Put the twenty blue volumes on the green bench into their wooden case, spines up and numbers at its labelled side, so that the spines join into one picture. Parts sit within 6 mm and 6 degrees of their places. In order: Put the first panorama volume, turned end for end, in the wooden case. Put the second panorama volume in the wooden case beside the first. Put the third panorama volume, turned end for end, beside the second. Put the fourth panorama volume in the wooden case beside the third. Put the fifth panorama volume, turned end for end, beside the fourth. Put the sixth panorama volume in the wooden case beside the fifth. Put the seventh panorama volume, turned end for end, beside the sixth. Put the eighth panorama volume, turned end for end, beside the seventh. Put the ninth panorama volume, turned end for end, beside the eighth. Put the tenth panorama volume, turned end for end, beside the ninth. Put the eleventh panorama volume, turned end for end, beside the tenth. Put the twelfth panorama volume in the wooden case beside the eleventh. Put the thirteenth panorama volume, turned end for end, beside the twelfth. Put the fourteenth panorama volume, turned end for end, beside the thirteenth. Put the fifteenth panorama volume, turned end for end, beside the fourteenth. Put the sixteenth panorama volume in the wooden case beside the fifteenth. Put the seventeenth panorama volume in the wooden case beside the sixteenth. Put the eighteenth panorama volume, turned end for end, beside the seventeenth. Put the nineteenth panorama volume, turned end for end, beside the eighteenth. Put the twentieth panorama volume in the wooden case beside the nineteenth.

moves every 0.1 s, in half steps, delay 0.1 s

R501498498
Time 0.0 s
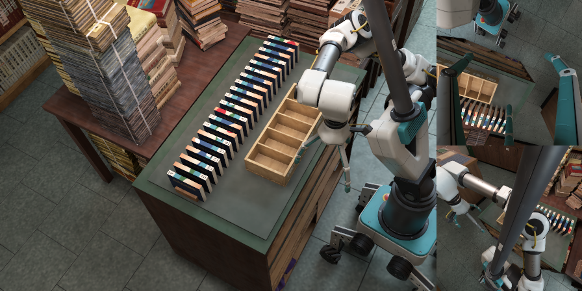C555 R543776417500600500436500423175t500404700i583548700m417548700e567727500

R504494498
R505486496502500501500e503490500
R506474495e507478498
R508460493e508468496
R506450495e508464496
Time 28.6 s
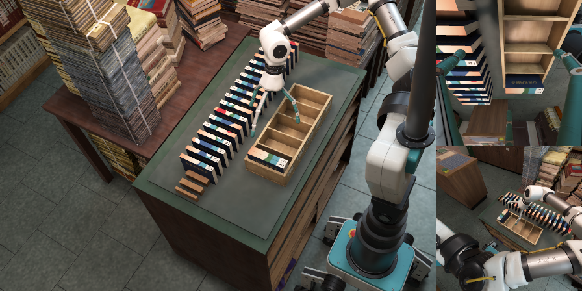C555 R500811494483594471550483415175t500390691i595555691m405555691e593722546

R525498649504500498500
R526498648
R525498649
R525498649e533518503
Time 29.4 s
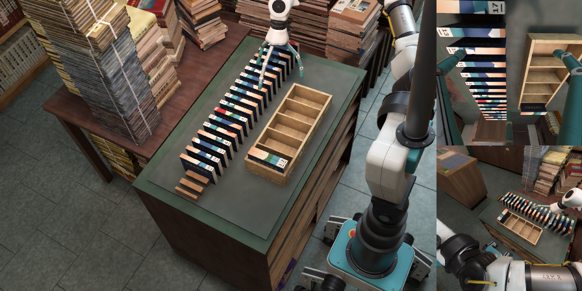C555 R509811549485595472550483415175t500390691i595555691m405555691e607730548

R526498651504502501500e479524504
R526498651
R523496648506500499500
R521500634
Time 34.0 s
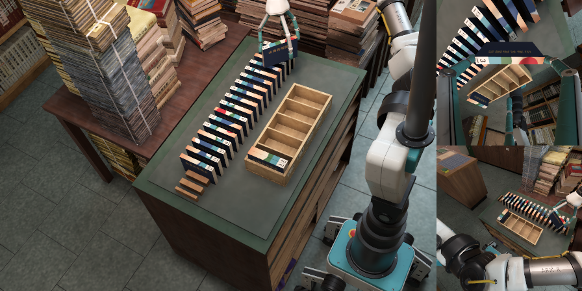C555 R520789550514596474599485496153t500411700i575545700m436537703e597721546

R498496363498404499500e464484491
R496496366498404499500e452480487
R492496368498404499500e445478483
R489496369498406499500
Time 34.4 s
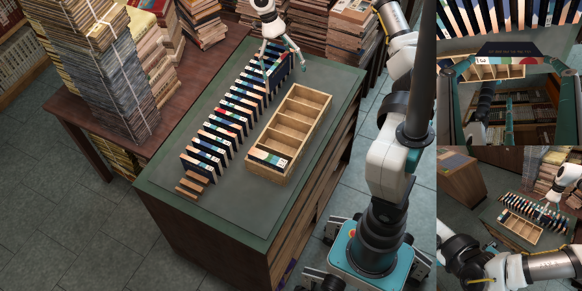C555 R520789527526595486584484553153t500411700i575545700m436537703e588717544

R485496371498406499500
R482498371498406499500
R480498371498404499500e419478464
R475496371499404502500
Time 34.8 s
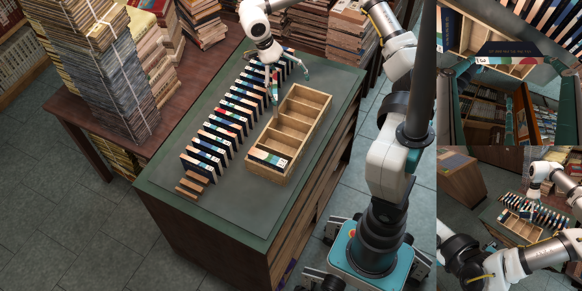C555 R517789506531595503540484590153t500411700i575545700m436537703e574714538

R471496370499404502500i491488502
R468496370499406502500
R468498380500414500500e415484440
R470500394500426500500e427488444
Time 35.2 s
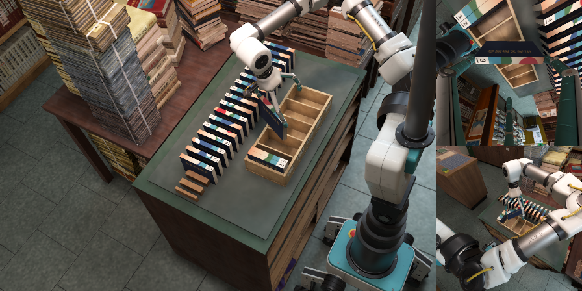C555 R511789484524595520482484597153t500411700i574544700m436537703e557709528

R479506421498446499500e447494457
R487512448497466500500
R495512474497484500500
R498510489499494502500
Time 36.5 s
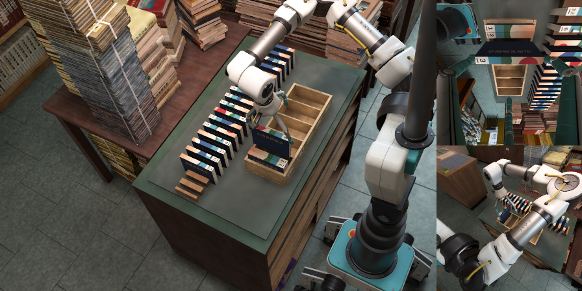C555 R506792471516595526451485586153t500411700i575544700m436537703e548709522

hold
R500502497501500498500t499507501i491487503
R497508498
R497520498
R497532498501500498500
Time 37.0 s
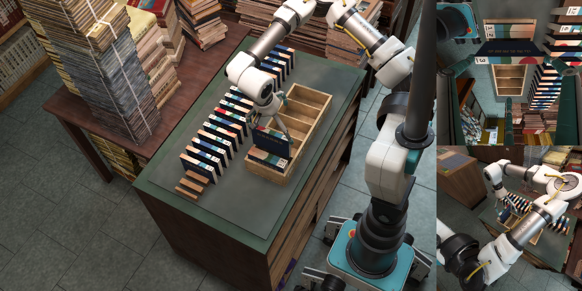C555 R506793471517595527451485586154t500410699i575543700m436537703e547710521

R500542497
R499548494500500500500
R499552494499500502500
R500556493
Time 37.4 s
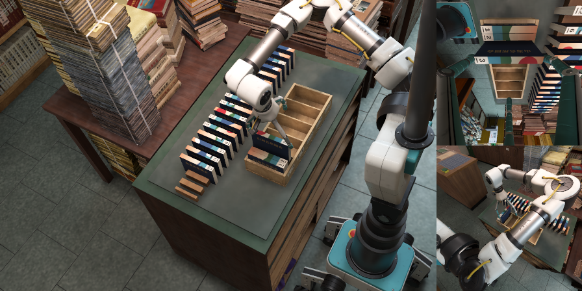C555 R505801471518595527451484586154t500410699i575543700m436537703e545715521

R499562494496500502500
R499564494495500504500e494536508
R499560494495500504500e495532506
R501550496
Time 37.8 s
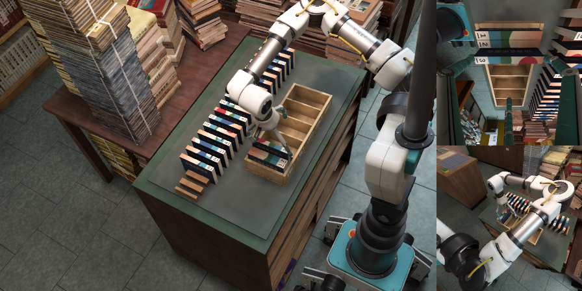C555 R505812471516595525451486586154t500411699i575543700m436537703e543721522

R501536496
R501522496
R500510497
hold
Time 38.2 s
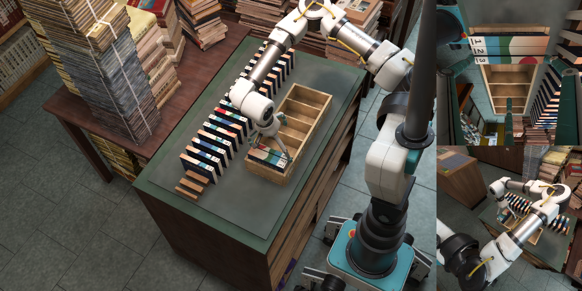C555 R505819470516596524451486586154t500411699i575543700m436537703e542724522

R500498497
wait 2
R500500497t500504501i495495502
Rt500499500i500500501
Ri501500500m499501500
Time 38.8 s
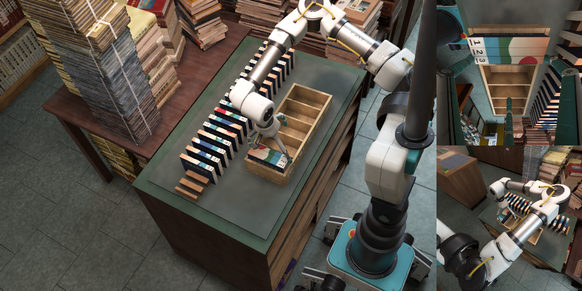C555 R505820470515596524451486586156t500409699i576545700m436537703e542724522

Rt500498500i501500500m498501500
R502494497t500498500i502500500m497502500
R501486498t500497500i503501500m497502500
R499468502t500493499i507504500m486508499
R494454508t500488495i511506496m480511494
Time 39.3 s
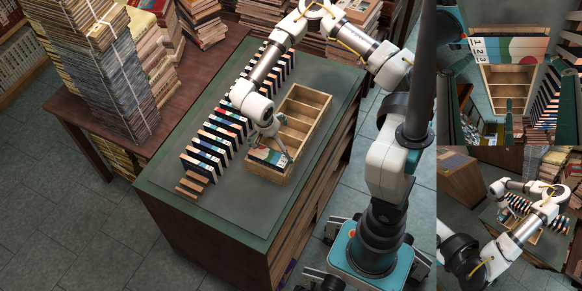C555 R505818471516596524451486586167t500404699i581547700m430541703e543723522

R479454524t500485492i513508493m478513491
R465466543i510506492m484509490
R444482573t500496497
R427492596e518502516
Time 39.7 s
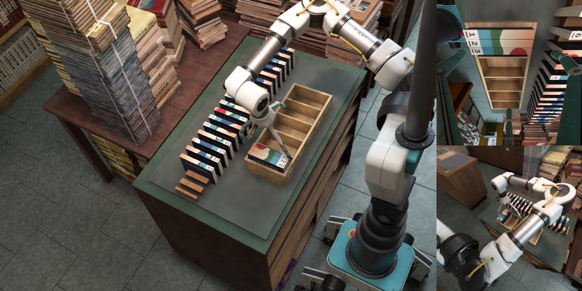C555 R499811478516596524451486586175t500390691i594554692m407554692e546721524

R417496610m498501499
R412496616
R412496616
R413498615503498502500
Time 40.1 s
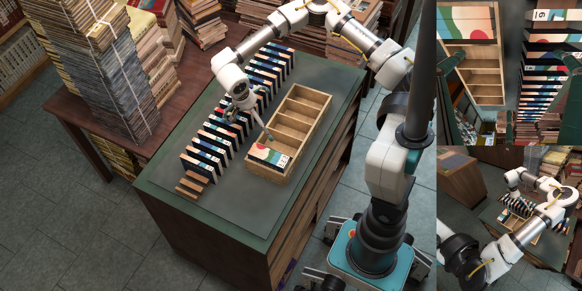C555 R484811498516596523451487586175t500391691i595555691m405555691e547723526

R421502604
R432506589
R452516564
R469522541
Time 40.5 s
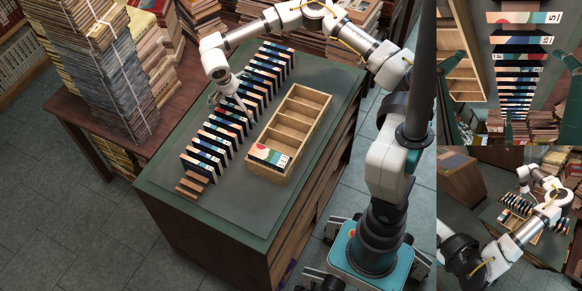C555 R471813516516596524451486586175t500391691i595555691m405555691e544726524

R485522516
R494516505
R500508497
hold
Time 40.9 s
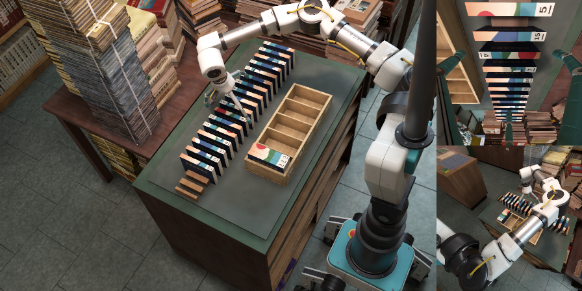C555 R469816518515596525451486586175t500391691i595555691m405555691e543729524

hold
hold
hold
R501510498t500505503i497498503m505498503
R501520498t500510507i492495507m509495507
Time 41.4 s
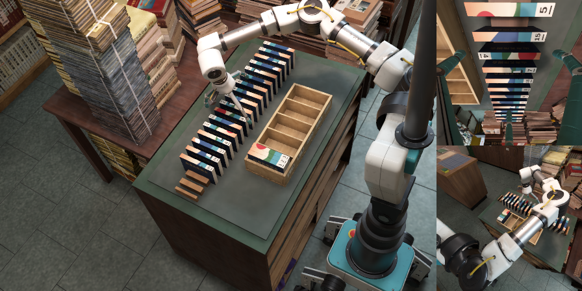C555 R469817518515596525451485586175t500392692i594554691m406554692e543729524

R502530497t500511507i491495507m510495507
R500526497t500511505i490494506m509494506
R501518496t500512502i489494503m510494503
Rt500511501i490494501m509494501
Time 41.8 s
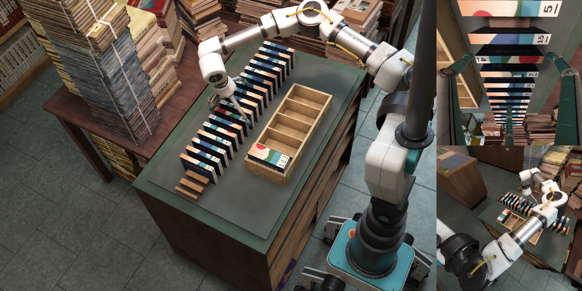C555 R469822518515596525451485586174t500408700i582547699m418547700e542732524

Rt500512500i490494500m510494500
Rt500501500i499499500m501499500
Rt500503502i493495503m503499502
R501494498t500507503i487490505m507496503
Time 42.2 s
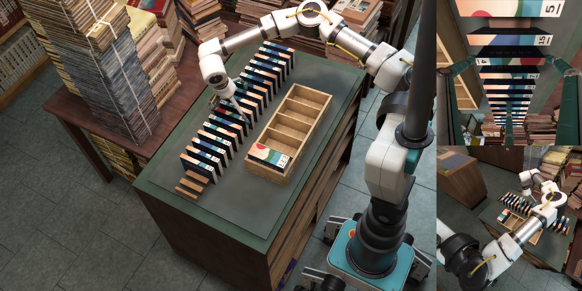C555 R469822518515596525451486586163t500412700i577546699m425543700e542732524

R501482498i488491504
R501464498t500509501i489490503m507496501
R501432496i491490503
R503402492e505450494
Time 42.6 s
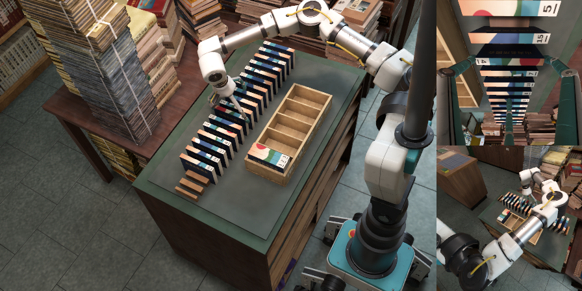C555 R469817518515596525451486586154t500413700i575546700m435538703e543729524

R512376484i491489503
R525368471
R548382446
R570408420501502498500
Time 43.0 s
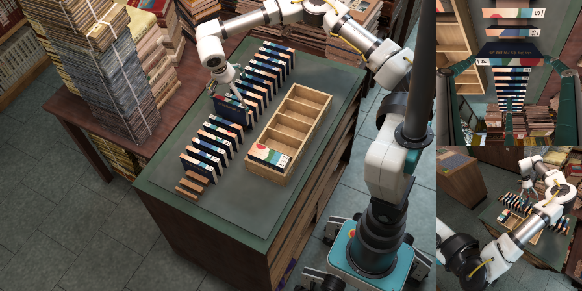C555 R473796514515596525451485586154t500414699i575546700m435537703e547717524

R591444401
R600470388
R607488383t500508502i491488503e524478508
R607494383e516480502
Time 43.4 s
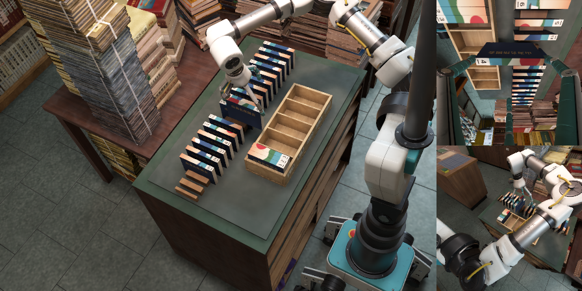C555 R490789496515595526451484586154t500414699i575546700m435537703e553711526

R602498389500500497500e508480496
R588502401
R567508425
R544512448
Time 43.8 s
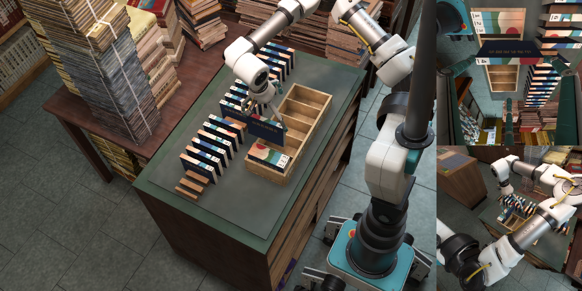C555 R506789478515595527451484586154t500413699i576546700m435537703e553708524

R523512473
R510510487i492488502
R501506496
hold
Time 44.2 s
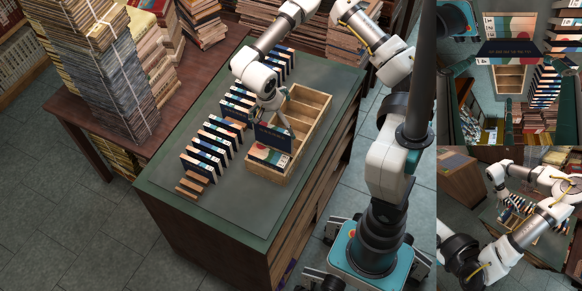C555 R509791475516595526451485586154t500413699i576545700m435537703e552708524

hold
hold
R501498496504500501500
R499500494508500499500
R499510494507498500500
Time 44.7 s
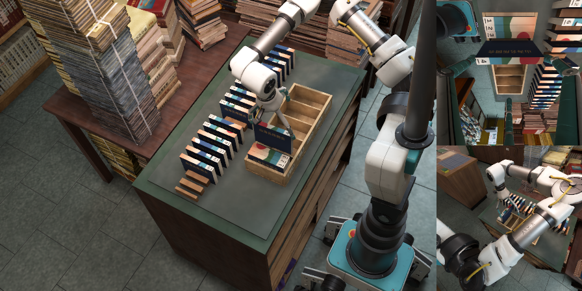C555 R508792475516595527451484586154t500413699i577545699m435537703e551708523

R501520496502498501500
R499528494495500504500
R498530493491500506500
R496532492491500506500
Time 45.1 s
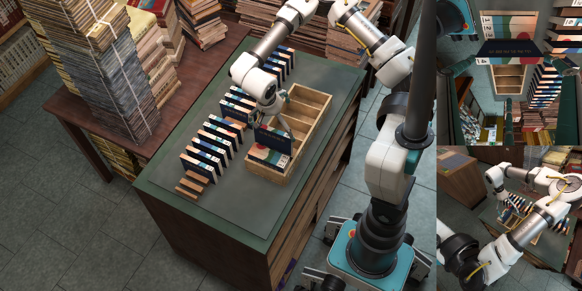C555 R508796475515595528451483585154t500413699i577545699m435537703e550711524

R499532492494500505500
R499534494
R499534494502500501500
R499540494505500496500e478516489
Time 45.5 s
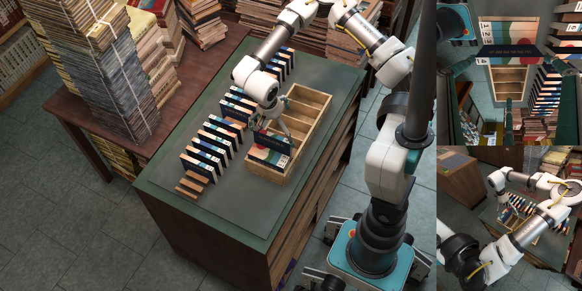C555 R507802474513596525451485586154t500413699i577545699m435537703e550714525

R499546492509500494500e469516481
R498550493509500494500e467518480
R498552493
R501544496504500498500
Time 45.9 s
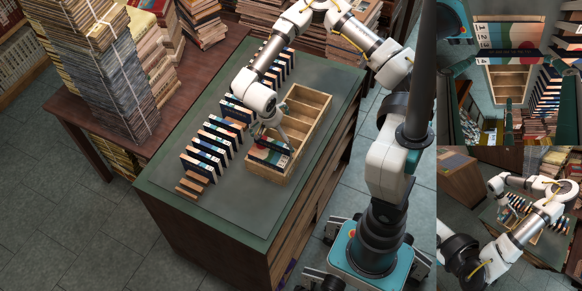C555 R507811473516594529451482585154t500413699i577545699m435537703e544718522

R501536496
R501524496
R500516497
hold
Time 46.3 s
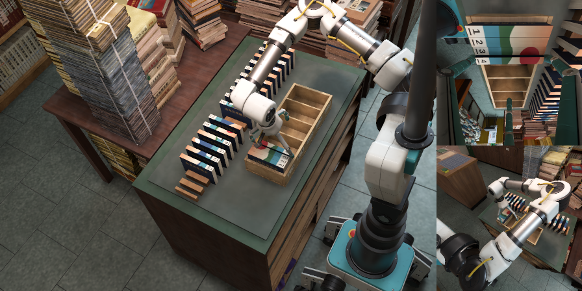C555 R507817473517594531451481585154t500413699i577545699m435537703e542721521

hold
hold
R501498498501500498500t500507502i493491503
R501500498t500502501i498497501
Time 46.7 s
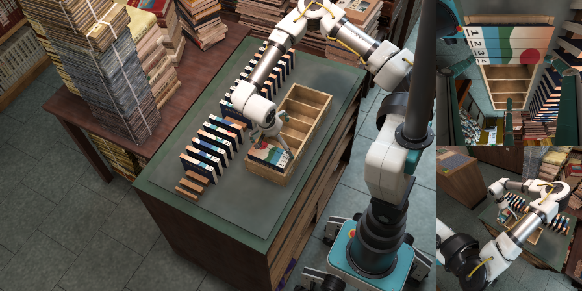C555 R507818473517594531451481585154t500413699i577545699m435537703e542721521

Rt500499500i501500500
R501498496t500499500i501500500m499501500
R500492497t500498500i502501500m498501500
R500480497t500498500i502501500m497502500
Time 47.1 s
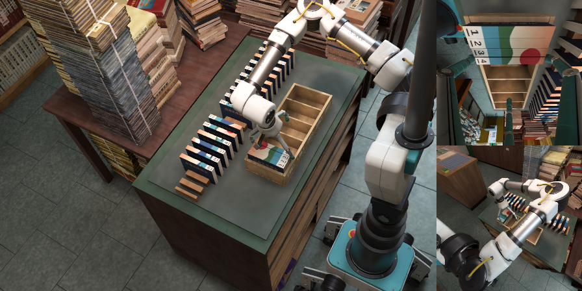C555 R507818473517593531450481585158t500411699i579546699m434538703e541721521

R493464502t500495500i504502500m492505500
R481452508t500490498i508504497m484509497
R453460525499500502500t500486495i512506494m480511493
R425474539497500500500t500485493i513507492m481511490
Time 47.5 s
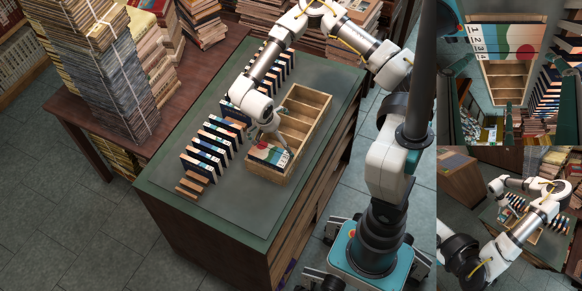C555 R504812475517594531450481585175t500400697i587551696m418547700e543718521

R395490559496500502500t500490494i508504495m487507492e494510498
R375496568496500502500m493504495e480518487
R365500576496500502500e473520479
R365500576496500502500
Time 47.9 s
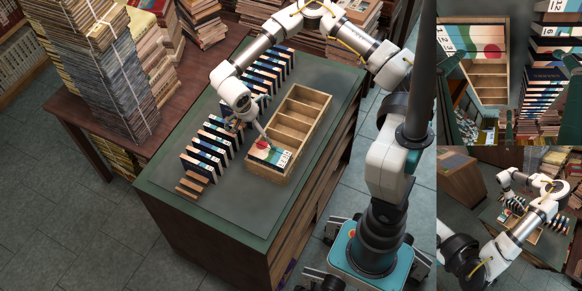C555 R483811487517595528451484586175t500390691i595555691m405554692e540721519

R373502572496500505500
R387506562
R414514547499498504500
R443524529
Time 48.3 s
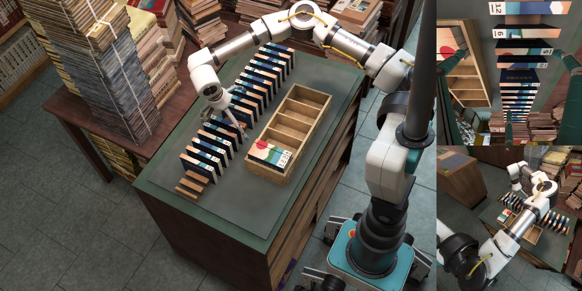C555 R463812499516595525451486586175t500390691i595555691m405555691e533726513

R470524513500498503500
R489518504
R498508499
hold
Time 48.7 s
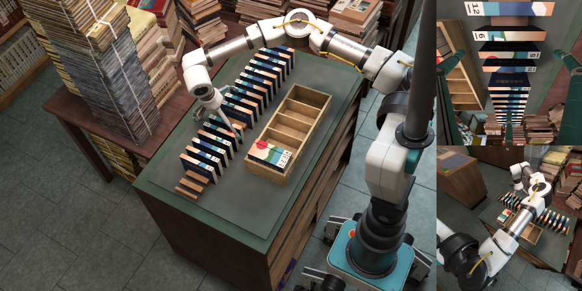C555 R459816501515596525451485586175t500390691i595555691m405555691e531729511

R502500497500500500500
hold
hold
R501508496t500503502i497499502m502499502
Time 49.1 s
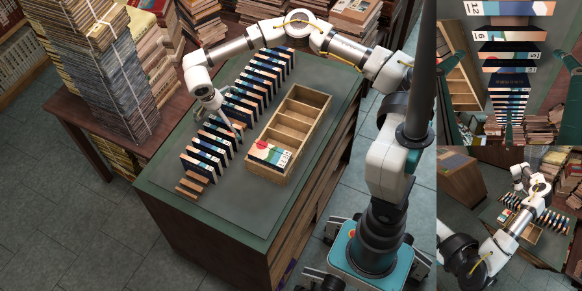C555 R459816501515596525451485586175t500390691i595555691m405555691e531729511

R501518496t500509506i492496506m507496506
R500528497t500512508i489494508m511494508
R501528498t500512506i489494506m512493506
R501520498t500513503i489493503m513493503
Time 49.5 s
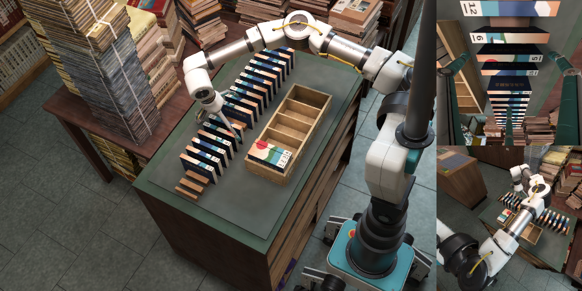C555 R459821501516596525451486586175t500402699i584549699m415549699e530732511

Rt500513501i490494501m510494501
Rt500511500i490494500m510494500
Rt500499500i498499501m501500500
Rt500502502i493494503m504498502
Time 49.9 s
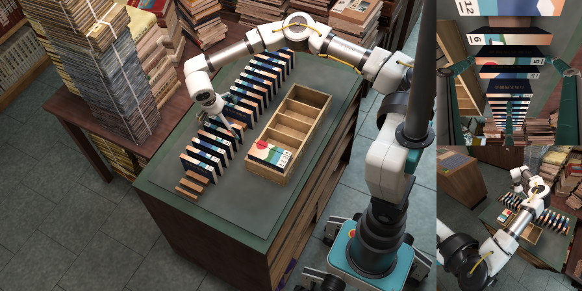C555 R459822501516596525451485586161t500412699i577546699m428542700e530733511

R502494497t500506503i489491505m507496503
R502486497t500508502i490492503
R501472498t500509501i491491502m506496501
R500444497
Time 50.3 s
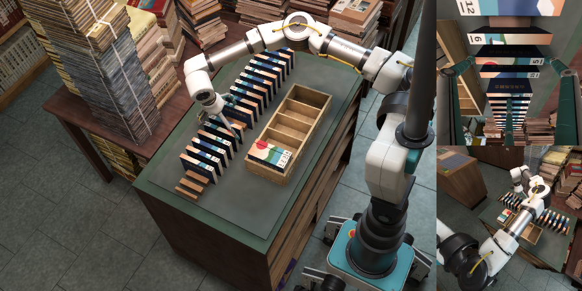C555 R459821501516596525451486586154t500413700i575546700m435538703e530732511

R501414496i491490503
R508384493500508500500t500507502
R517372491500520500500
R533378480500542500500
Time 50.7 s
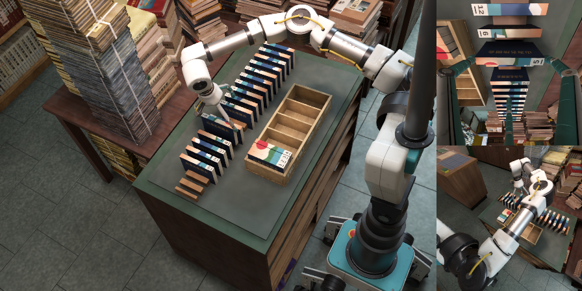C555 R460803501517596524455485588153t500413700i575546700m436537703e532723511

R549400472500562500500
R565432461500586500500
R575460454500602500500i492489503
R580482448500612497500e533492535
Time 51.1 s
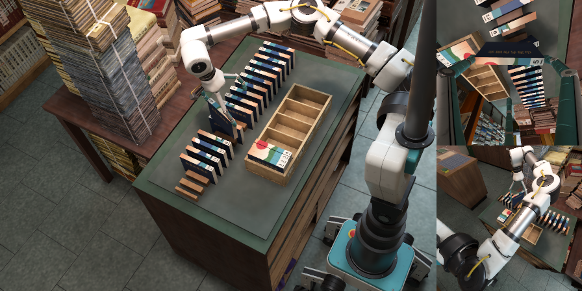C555 R471790494525596514499485599153t500413700i575546700m436537703e537717514

R577492445500614497500
R571496443500616497500
R565496441500616500500
R559496442500616500500
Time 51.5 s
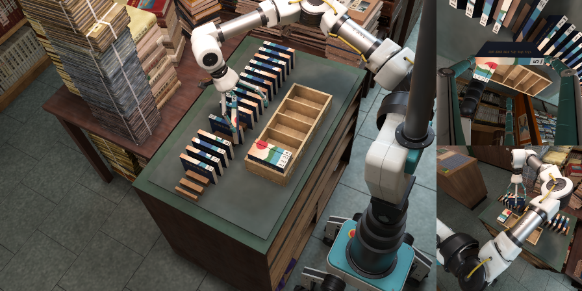C555 R484789483529596495563485576153t500413700i576545700m436537703e545717522

R555496444498616499500e569498555
R550496448498616499500e572492550
R545496451498616499500e578486546
R541496456498616499500
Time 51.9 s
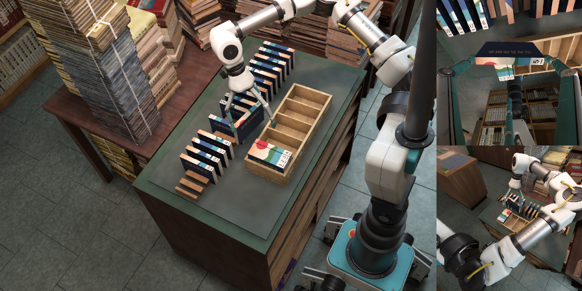C555 R492789473518596477598485516154t500413700i576545700m436537703e558715531

R539496459498616499500
R538496466498616499500i492488502
R537496471500614500500e580470523
R533498477500604500500e574464516
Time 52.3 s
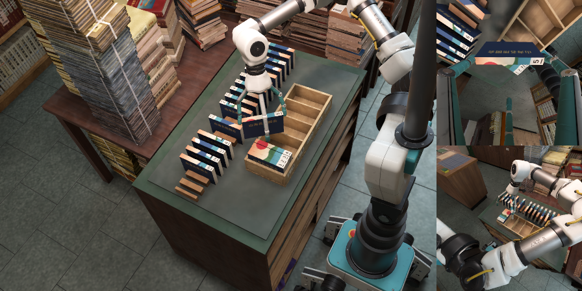C555 R497789466499595470584485449154t500412700i576545700m436537703e572711537

R529500482500592500500e561462506
R522506487498568499500e543474503
R515512494498546499500
R508512496
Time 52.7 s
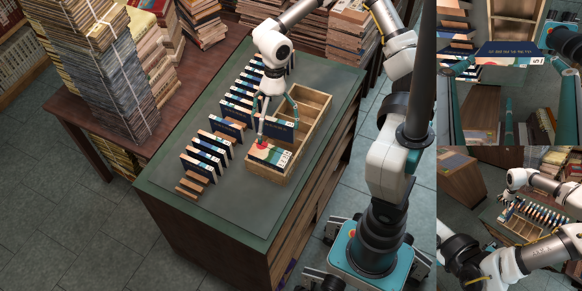C555 R501790464485595473552484416154t500412700i577544700m436537703e581705537

R502510497
hold
hold
R501498498503500500500
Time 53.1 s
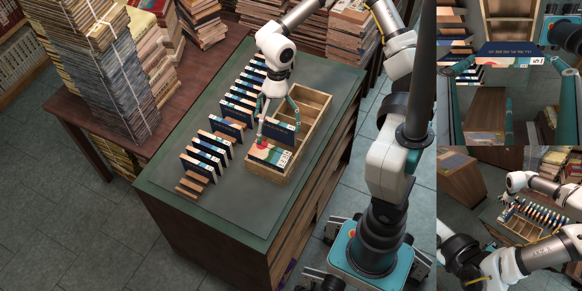C555 R501792464484595473549484415154t500412700i577544700m436537703e581705537

hold
hold
R502502497499500502500
R502510497496500502500
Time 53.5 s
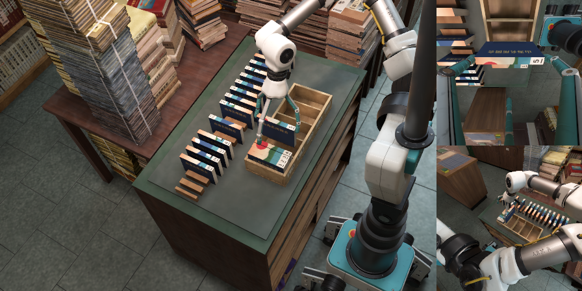C555 R501792464484595474549485414154t500412700i577544700m436537703e581705537

R502522497
R500534497
R499542494
R499548494
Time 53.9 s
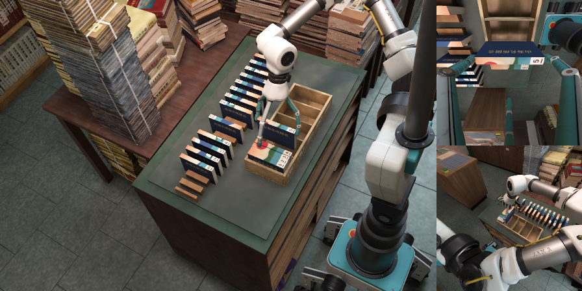C555 R501798464483595472549483415154t500412700i577544700m436537703e580708538

R499552494
R499556494499500502500
R499560494
R500560493498500503500
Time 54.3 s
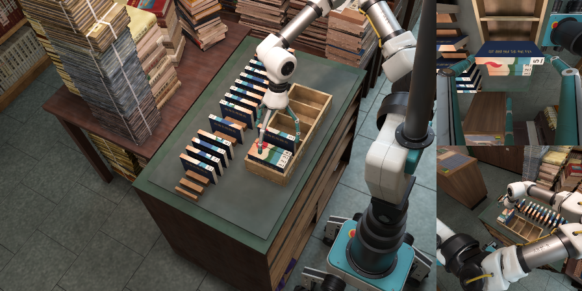C555 R500808464483594471550483415154t500412700i577544700m436537703e577713539

R499556494496500502500e493532510
R501548496496500502500e495526506
R501536498
R501522496
